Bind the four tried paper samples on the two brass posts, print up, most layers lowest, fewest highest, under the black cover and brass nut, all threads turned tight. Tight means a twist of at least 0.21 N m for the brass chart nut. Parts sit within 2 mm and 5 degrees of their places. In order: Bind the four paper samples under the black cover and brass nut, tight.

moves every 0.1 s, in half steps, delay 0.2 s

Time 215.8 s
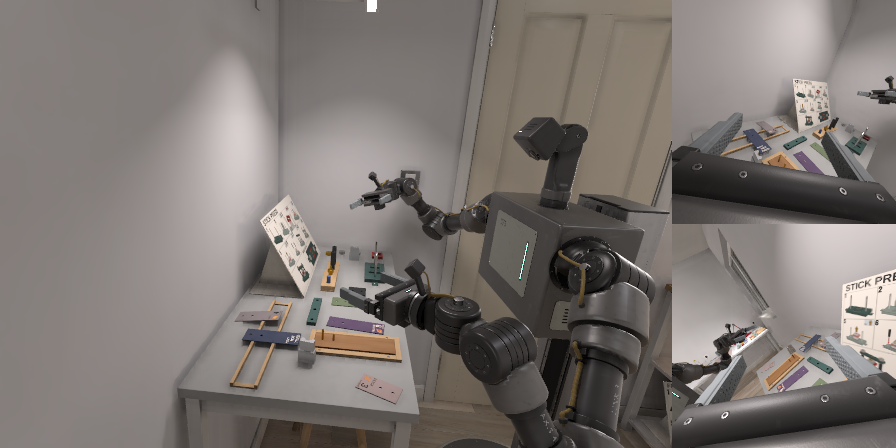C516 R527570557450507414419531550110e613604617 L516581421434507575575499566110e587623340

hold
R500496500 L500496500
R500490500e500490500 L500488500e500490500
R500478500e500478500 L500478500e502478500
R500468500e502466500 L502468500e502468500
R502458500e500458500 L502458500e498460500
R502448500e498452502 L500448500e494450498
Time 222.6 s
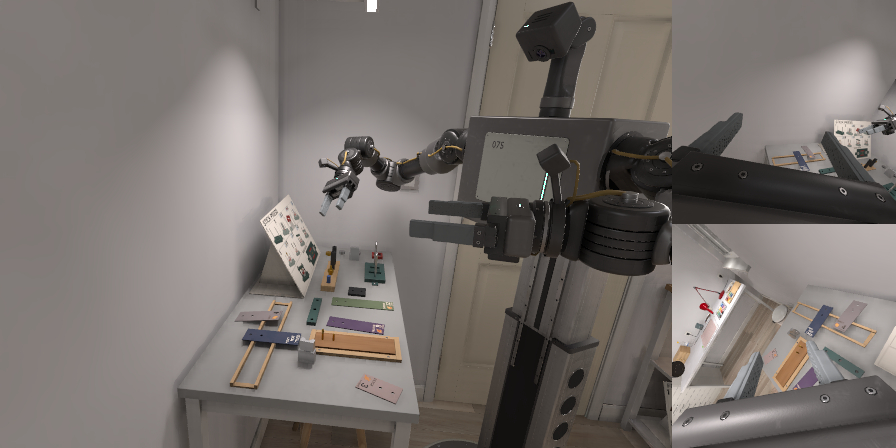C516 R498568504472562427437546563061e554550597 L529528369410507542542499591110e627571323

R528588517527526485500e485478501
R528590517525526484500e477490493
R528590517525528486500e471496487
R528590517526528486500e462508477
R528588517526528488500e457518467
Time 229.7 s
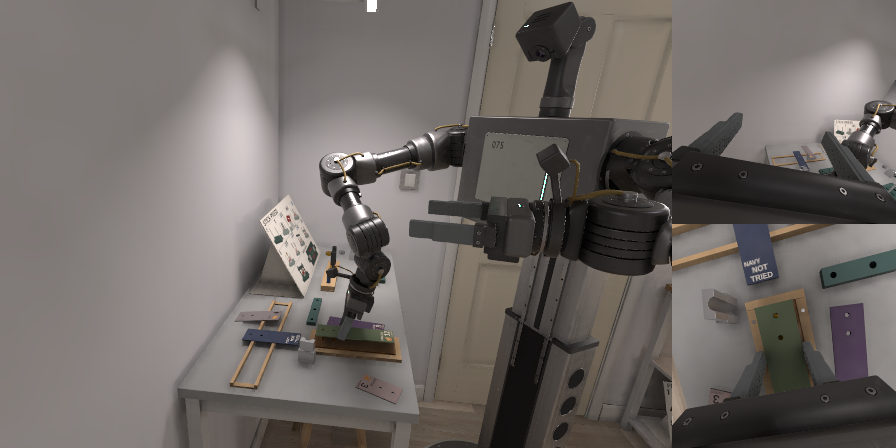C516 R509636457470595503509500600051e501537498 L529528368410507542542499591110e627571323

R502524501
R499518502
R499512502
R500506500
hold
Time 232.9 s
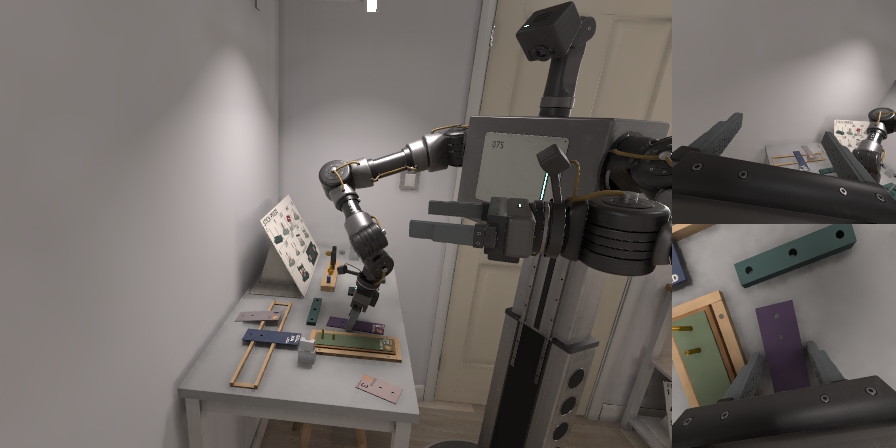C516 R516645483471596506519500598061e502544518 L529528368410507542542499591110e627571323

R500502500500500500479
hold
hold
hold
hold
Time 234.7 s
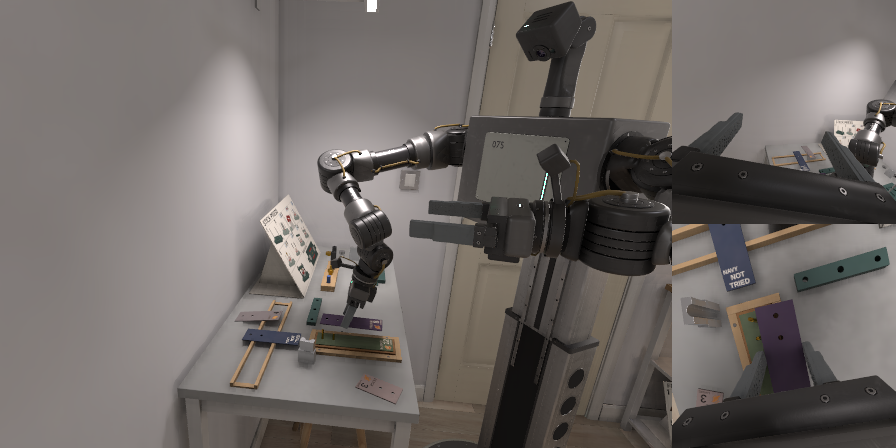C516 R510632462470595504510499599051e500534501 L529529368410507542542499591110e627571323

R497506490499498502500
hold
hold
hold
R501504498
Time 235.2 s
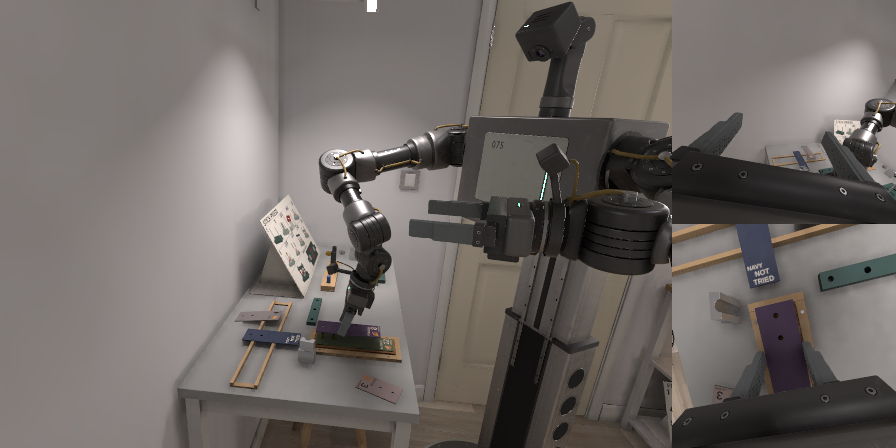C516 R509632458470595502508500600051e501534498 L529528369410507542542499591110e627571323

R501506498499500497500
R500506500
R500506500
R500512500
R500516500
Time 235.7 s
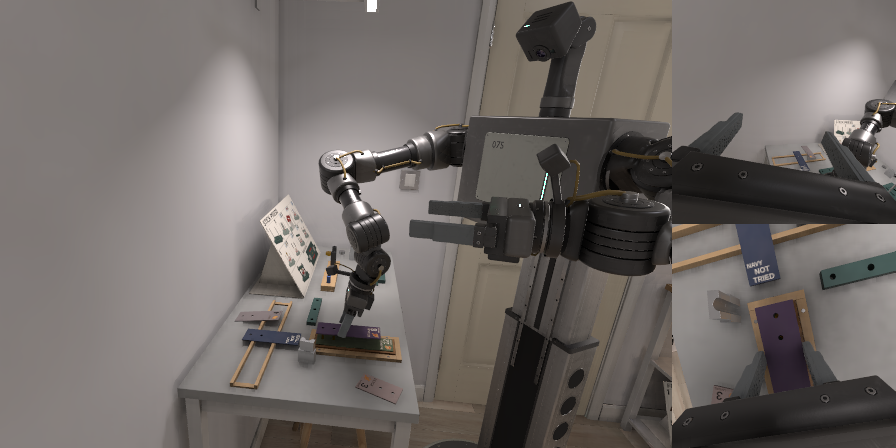C516 R509634457471596502509500600051e501535499 L529528368410507542542499591110e627571323

R500518500
R500518500
R500520500
R500520500
R500518500
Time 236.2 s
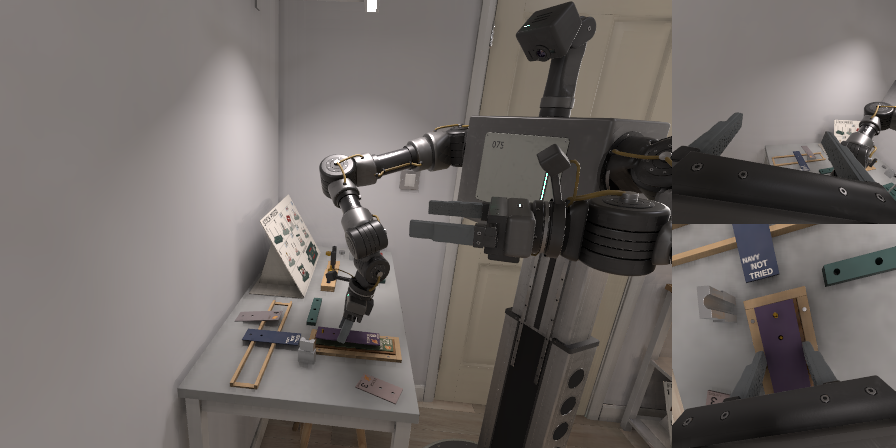C516 R509638457471596502509500600051e502538499 L529528368410507542542499591110e627571323

R500512500
R502506501
hold
hold
hold
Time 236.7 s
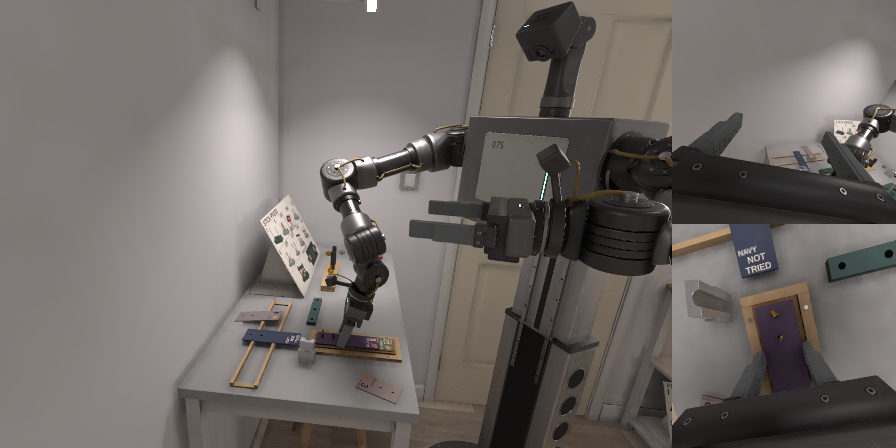C516 R509641457471596502509500600051e502540499 L529528368410507542542499591110e627571323

R500500500500498500510
hold
R500500500500500500500
hold
R500498500
R500486500
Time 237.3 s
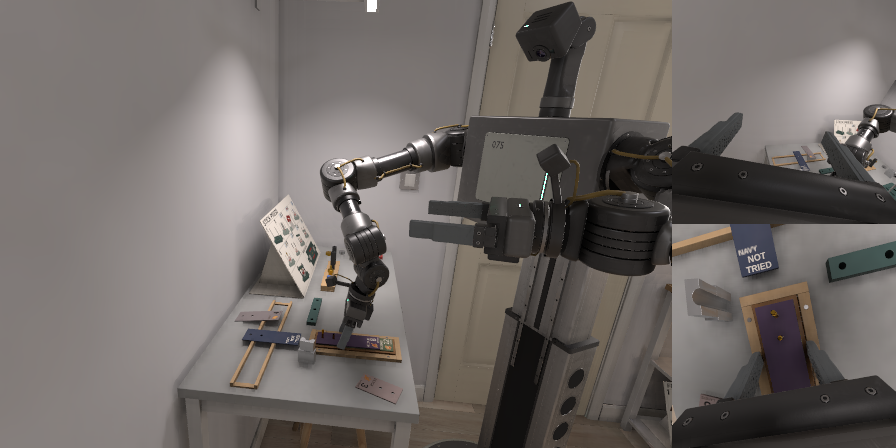C516 R509641457471596502508500600061e502540499 L529528368410507542542499591110e627571323

R497472501
R490450505
R477436511
R449448522
R420474536501502503500
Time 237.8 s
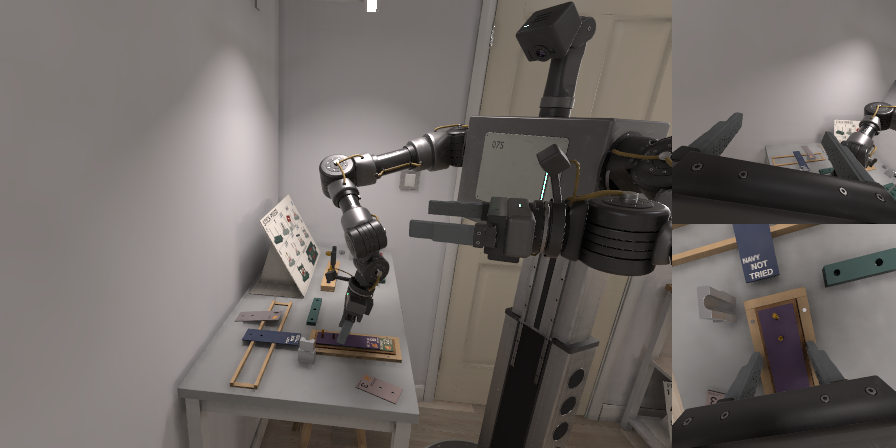C516 R507633458471596502508501600061e500534501 L529528368410507542542499591110e627571323

R403492543
R400498544e493480557
R401498542499500502500e496480552
R404498541
R403500543501502503500
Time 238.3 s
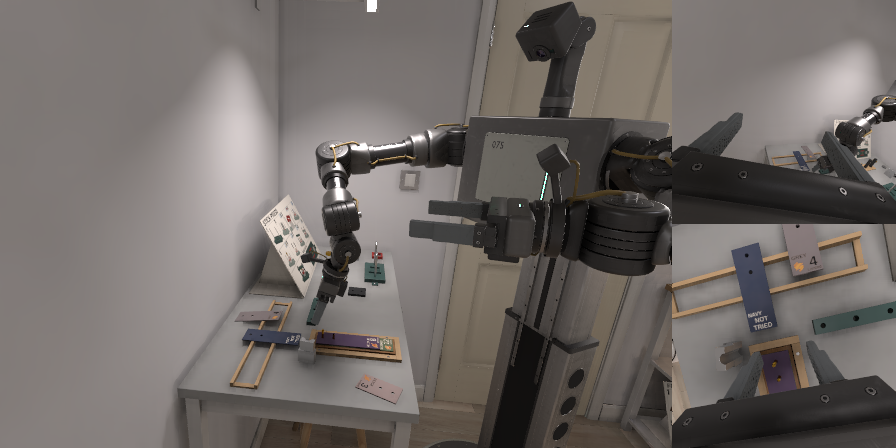C516 R486628467470595503509500600061e497527516 L529528369410507542542499591110e627571323

R403500543
R404500541
R403500543499500502500
R404502541499500504500
R408508540
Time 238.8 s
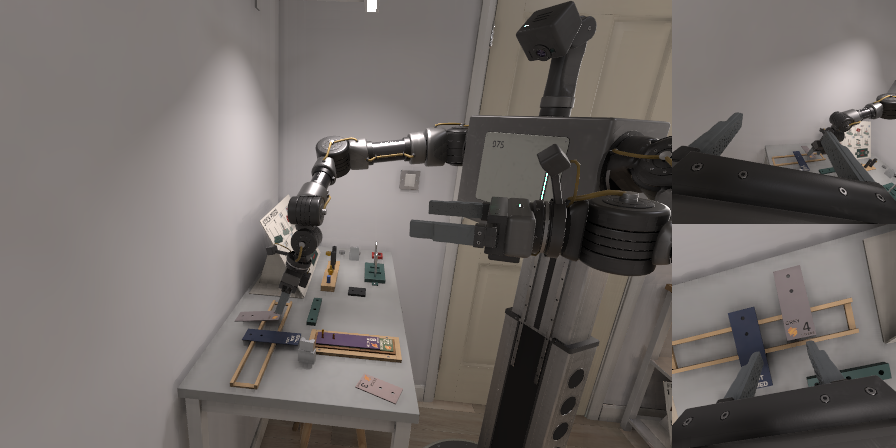C516 R460628477469595504510499600061e497526522 L529528368410507542542499591110e627571323

R423528533501502503500
R445546522
R471548510
R492536504499500502500
R502522501
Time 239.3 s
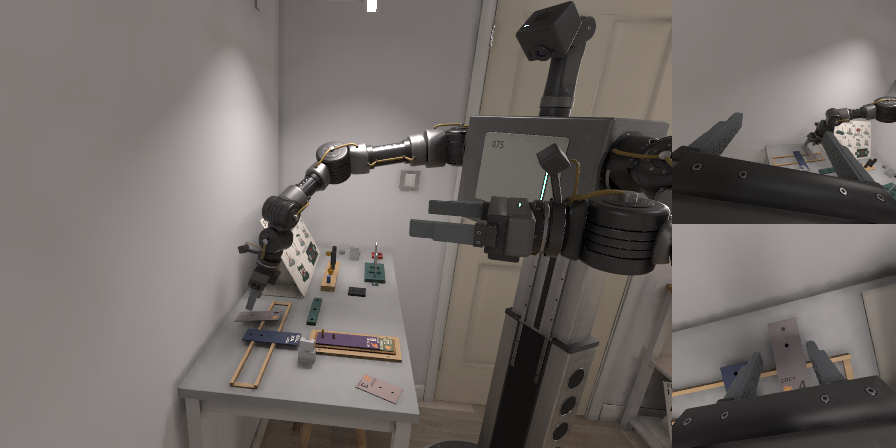C516 R441635486468595504511499599061e498534518 L529528368410507542542499591110e627571323

hold
hold
hold
R501512498
R501522498
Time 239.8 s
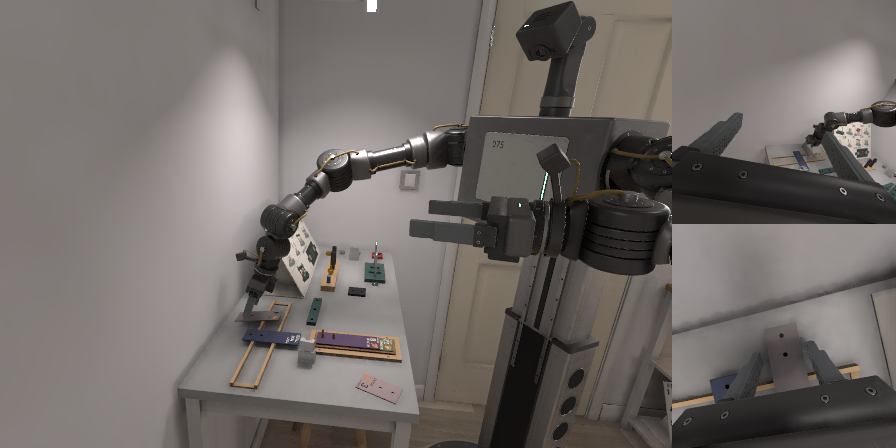C516 R440639486467594504510500599061e499536517 L529528368410507542542499591110e627571323

R503526499
R500520500
hold
R500504500
hold
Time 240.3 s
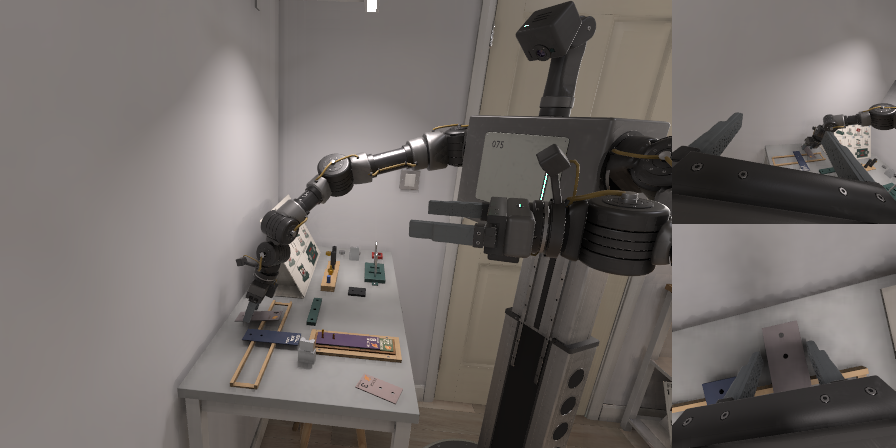C516 R440644486467594504510500599061e500540515 L529528368410507542542499591110e627571323

R500500500500498500479
hold
R500500500500500500500
hold
hold
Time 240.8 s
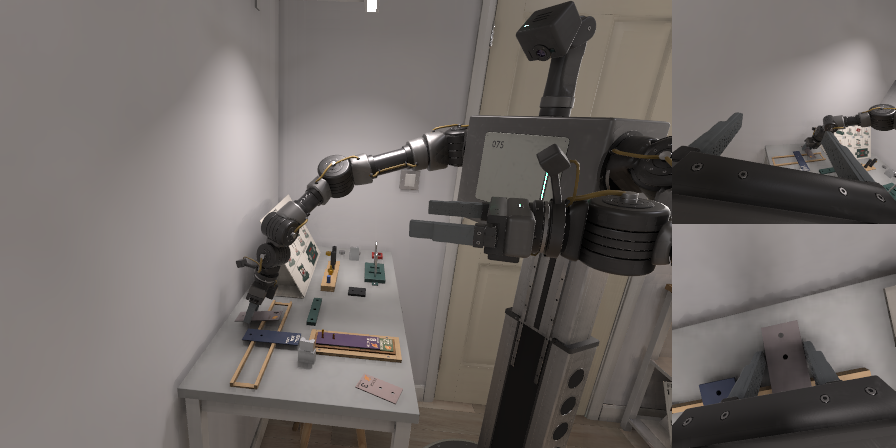C516 R440644486467594503510500600051e500540515 L529528368410507542542499591110e627571323

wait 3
R500486500
R502472501
R510448495e488452521
R528438489
R554444475501500503500
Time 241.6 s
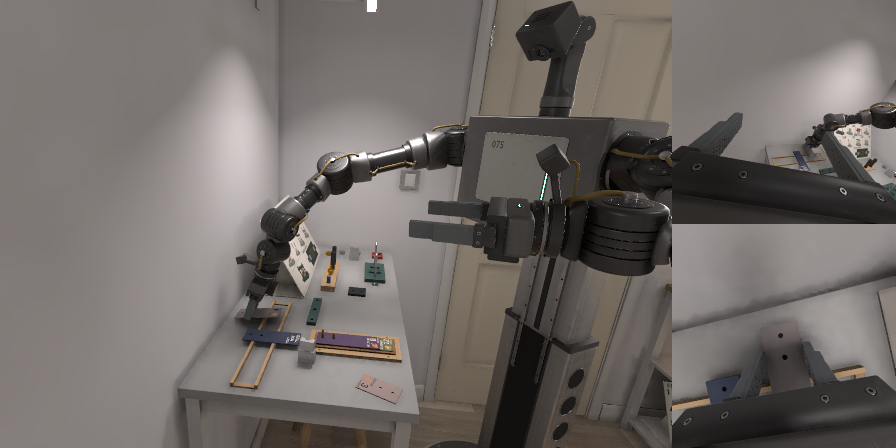C516 R441639485467594503510500600051e499535518 L529528368410507542542499591110e627571323

R579468466500500504500
R593488458502500507500
R593496456500498506500
R596500455500498504500
R593500456500500504500
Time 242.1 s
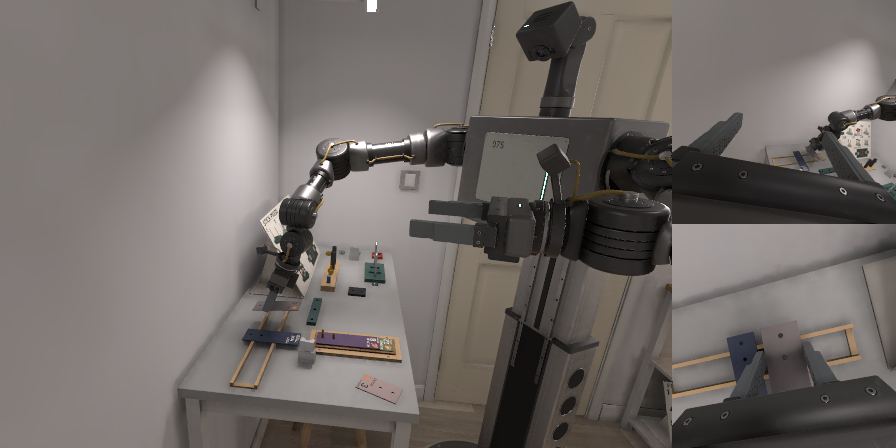C516 R460630477462593504509500600051e498528522 L529528368410507542542499591110e627571323

R593500456502500507500e501510451
R593500458502500507500e502510443
R595500457502498505500e506516432
R595500457502500505500e510520423
R591502457502500507500e514512405
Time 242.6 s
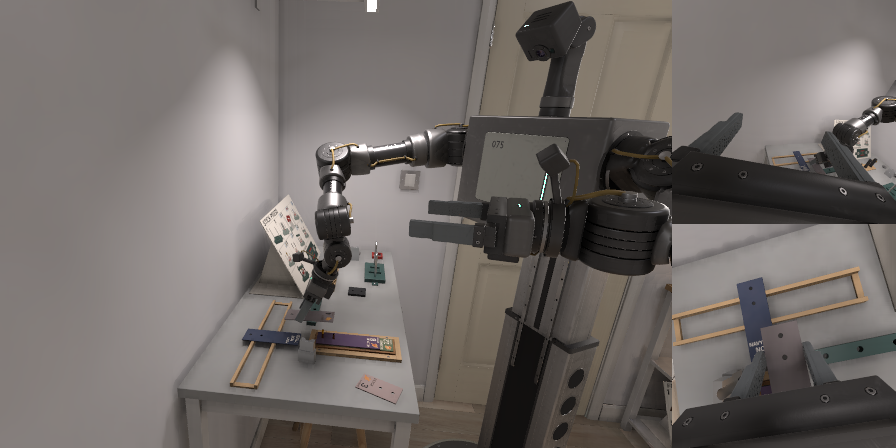C516 R485630466457590504509500600051e498531510 L529528368410507542542499591110e627571323

R581504462502500507500e519496394
R554510475e516490416
R526514486e512494451
R510512497e505498481
hold
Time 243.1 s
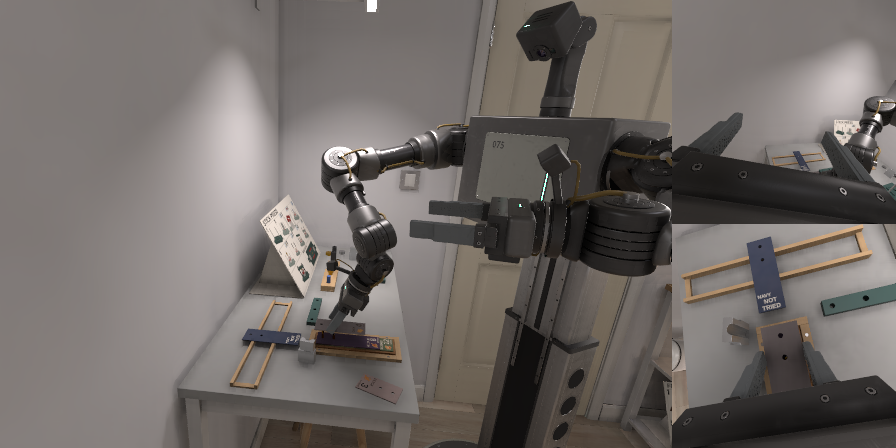C516 R502632458453588505509499600051e502532490 L529528368410507542542499591110e627571323

hold
hold
R500504500
R500508500
R500514500
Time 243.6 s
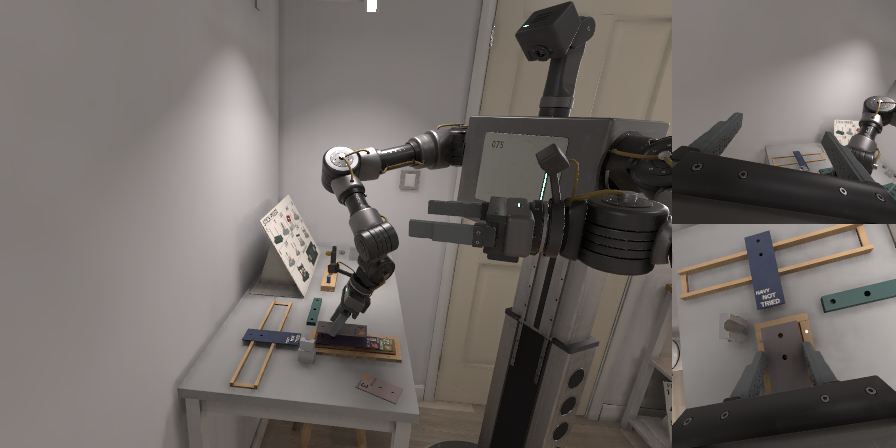C516 R502633458454589504509500600051e503532489 L529528368410507542542499591110e627571323

R500518500
R499524502
R500526500
R500520500499500502500
R500512500
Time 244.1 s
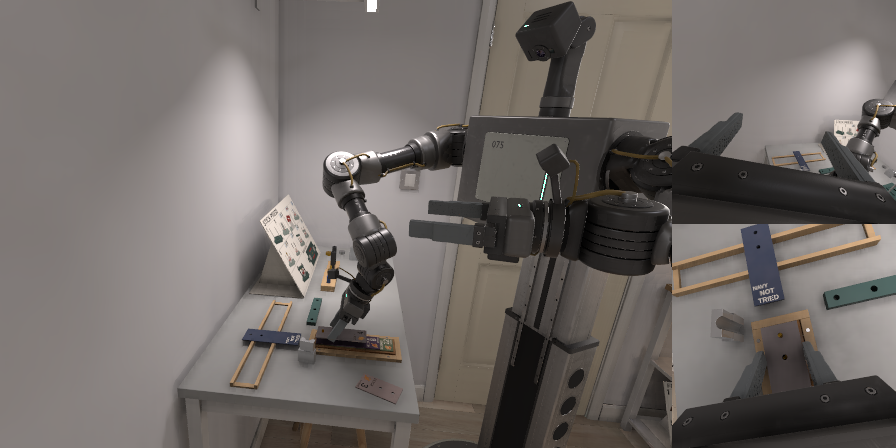C516 R502638458454589505509499600051e503536489 L529528368410507542542499591110e627571323

R500506500
hold
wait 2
R500500500500500500510
hold
hold
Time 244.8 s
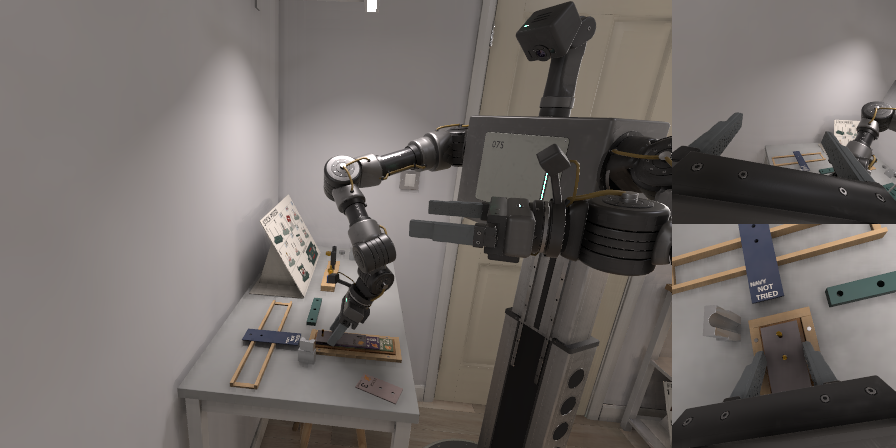C516 R502640458453588504509500600051e504537489 L529528368410507542542499591110e627571323

hold
hold
hold
R501490503
R499476502
R501462498501494498500
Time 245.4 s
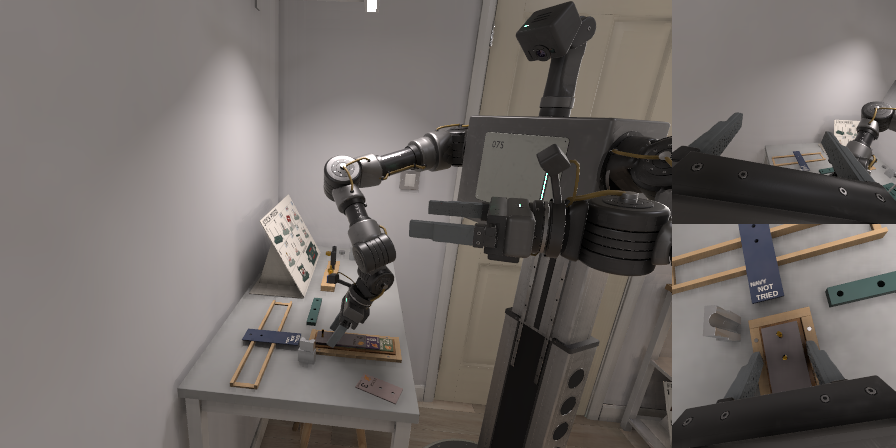C516 R502639458453588504509500600061e504537489 L529528368410507542542499591110e627571323

R505452491504486495500
R509458488507478492500
R511476483510470491500
R511492481512466490500
R514498480513462488500
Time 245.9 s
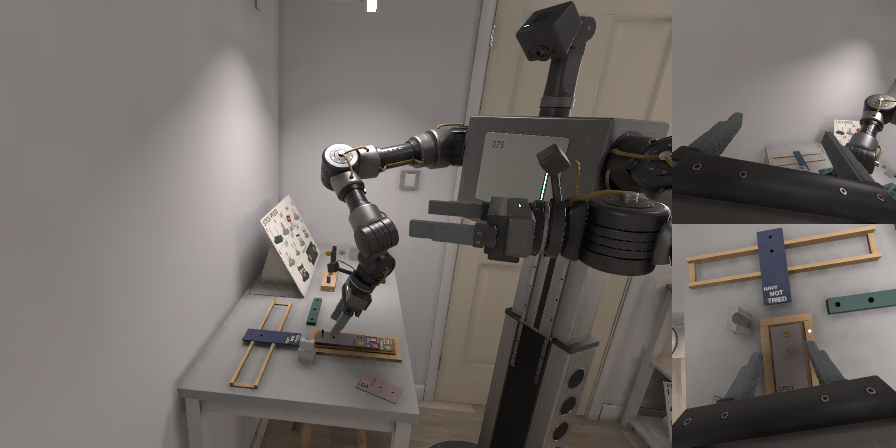C516 R503630456457590502494495600061e502529490 L529528368410507542542499591110e627571323

R514500480511462487500e499484497
R513500482511464489500
R514500480511464489500
R514502480511462489500
R514502480509462488500
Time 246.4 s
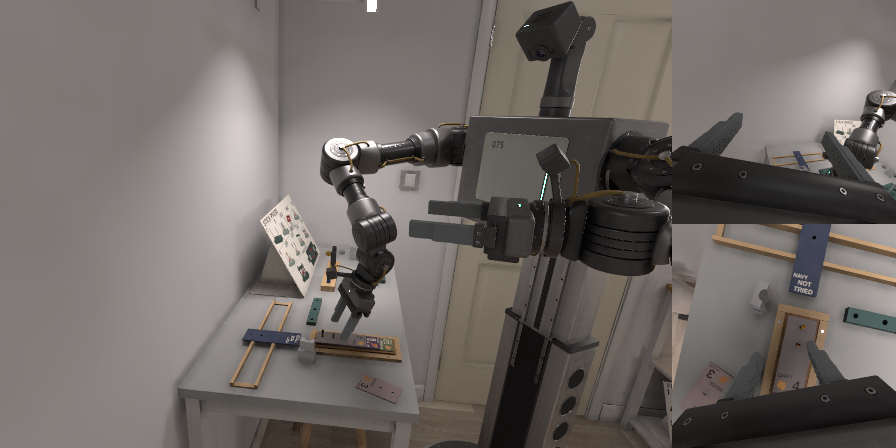C516 R507630450466594499461487591061e502525489 L529528368410507542542499591110e627571323

R513500482508462490500
R513500482506462489500
R513500482506462489500
R513500482506462489500
R514500480505462491500
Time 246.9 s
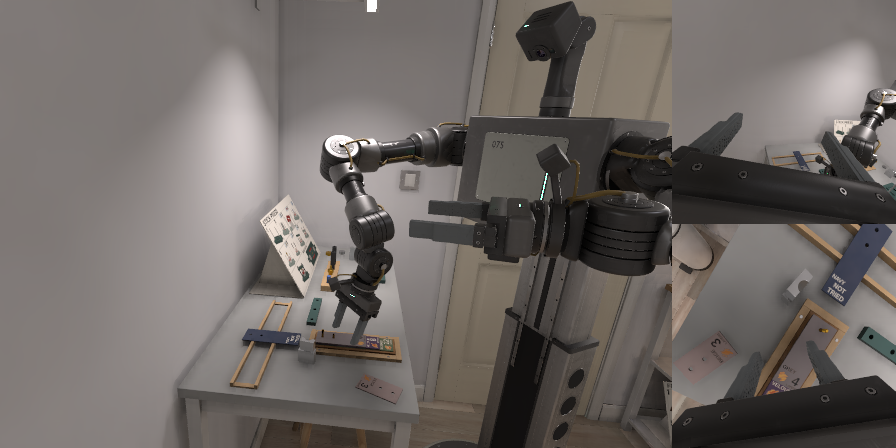C516 R511630445476597496431486571061e502524488 L529528368410507542542499591110e627571323

R516500480505460491500e502488490
R516500480504460491500e501486492
R513500482504460491500
R513500482502462490500
R514500480501462492500e500514506
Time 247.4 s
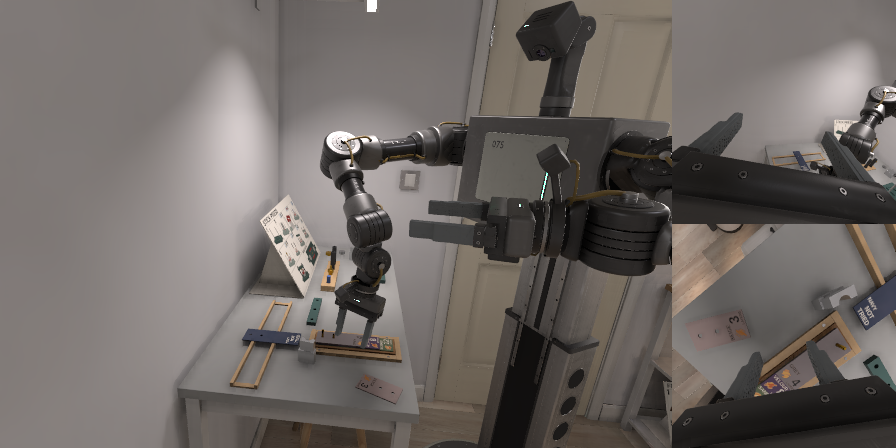C516 R514630440486599493410490542061e502521486 L529528368410507542542499591110e627571323

R514500480501460492500e500518506
R513502482501460492500e499506502
R515500482499460491500
R514498480498460493500
R514500480496460492500
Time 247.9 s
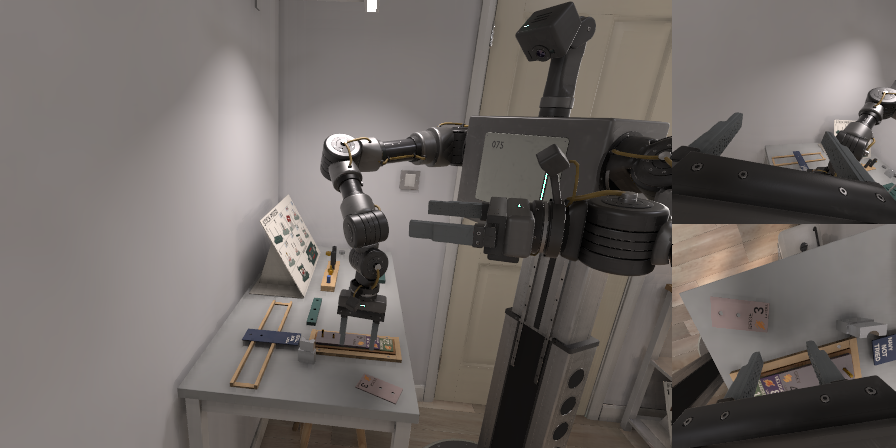C516 R518630435496600491400497508061e502523486 L529528368410507542542499591110e627571323

R514500480496462492500
R513500482496462492500
R513498482494462493500
R513500482494460493500e501508496
R514500480494460493500e502514501
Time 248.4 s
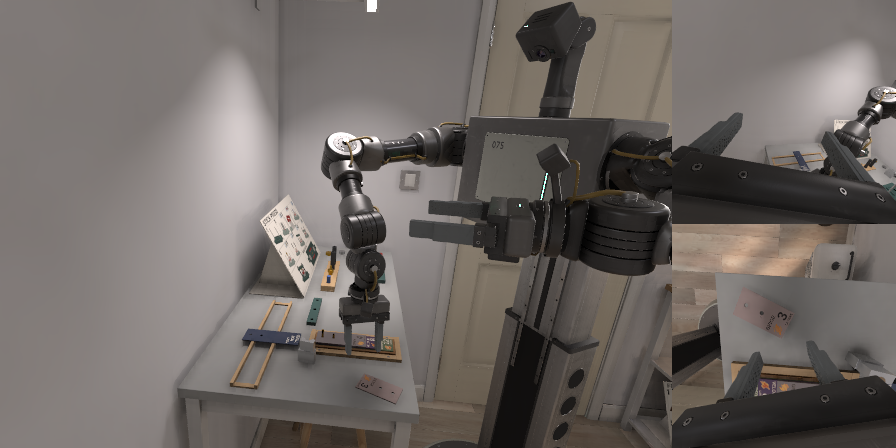C516 R522630430506599488404503473061e503522484 L529528368410507542542499591110e627571323

R516500480494462493500e503512499
R515498482491462495500e503502493
R513500482491460495500
R513498482491460495500
R514500480489462494500
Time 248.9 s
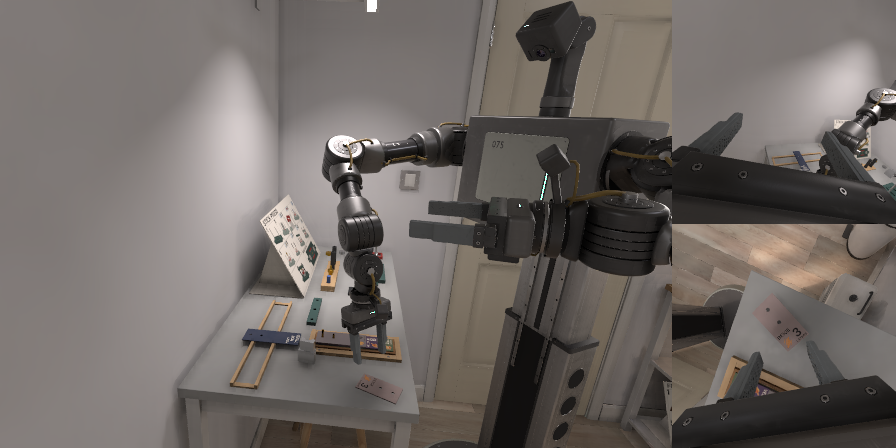C516 R525630425516598486420504440061e504523482 L529528368410507542542499591110e627571323

R514502480489462494500
R513504482489462494500
R515516484489464494500
R512534485491470495500
R509546488494478498500e514550486
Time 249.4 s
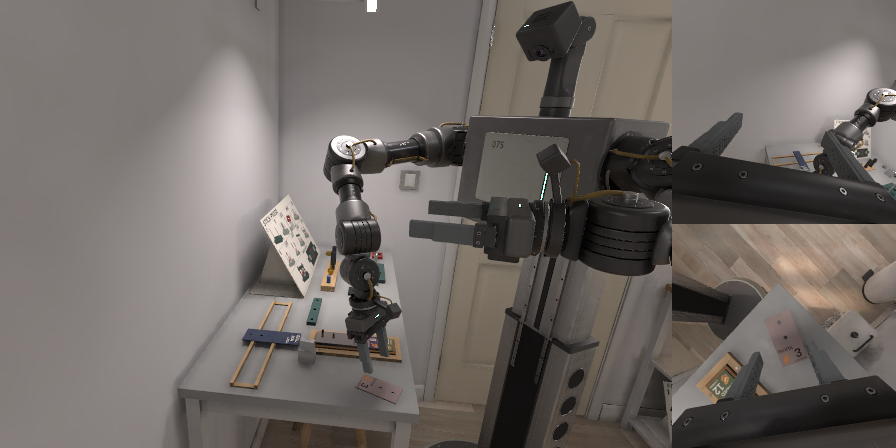C516 R529631420526595484445501417061e505525479 L529528368410507542542499591110e627571323

R504544495e511550500
R500532500e507534498
R497514501500500500500
hold
hold
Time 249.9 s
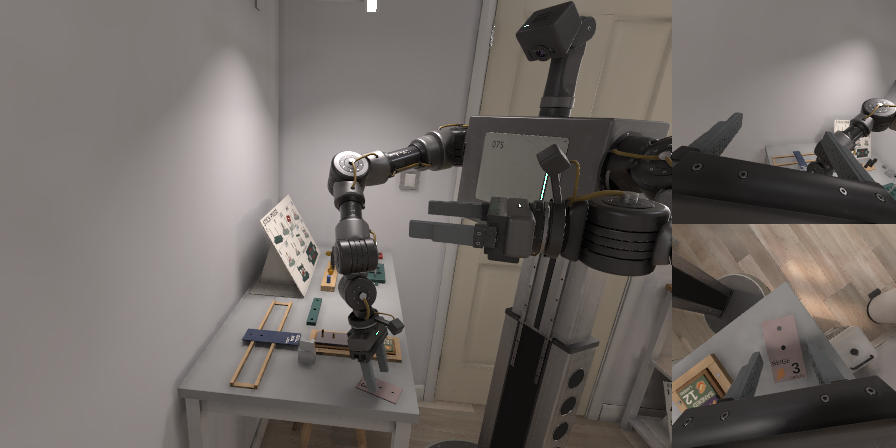C516 R530640419529595485453500412061e508533477 L529528368410507542542499591110e627571323

hold
R502510501
R502522501
R502526501
R502520501
R500512500
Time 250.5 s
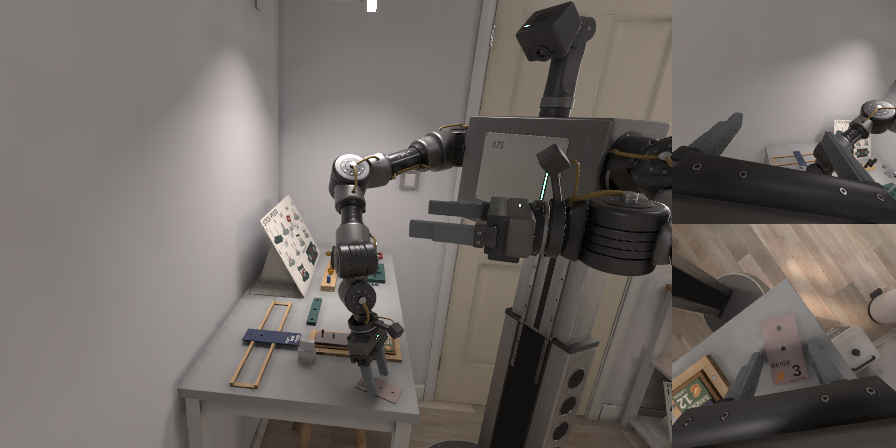C516 R530644419529595485454500411061e509536476 L529528368410507542542499591110e627571323

R499504502
hold
R499502502500500500479
hold
hold
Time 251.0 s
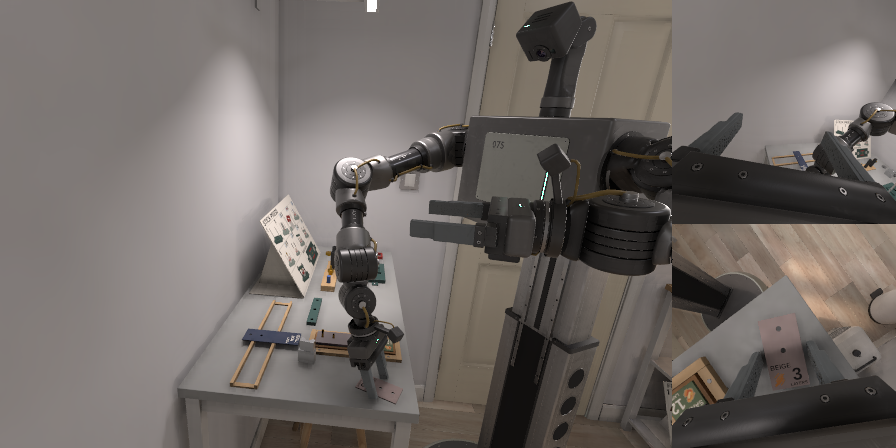C516 R530645419529594485453500411061e509537476 L529528368410507542542499591110e627571323

hold
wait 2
R500488500
R499470502500502500500
R496454505500512500500
R494452511500522500500
